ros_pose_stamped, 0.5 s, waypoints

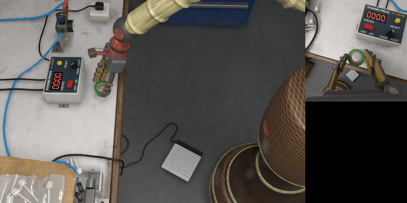R 796 -146 847, 35 10 -93, 31 -95 1, 59. Camera 638 561 1849, -2 -54 -84, -100 0 3
pose: {position: {x: 0.7961, y: -0.1460, z: 0.8472}, orientation: {x: -0.970, y: -0.154, z: -0.185, w: 0.024}}
gripper: {position: 0.0591}

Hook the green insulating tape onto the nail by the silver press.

pose: {position: {x: 0.7745, y: 0.0448, z: 0.8578}, orientation: {x: -0.949, y: -0.261, z: -0.171, w: 0.045}}
gripper: {position: 0.0551}
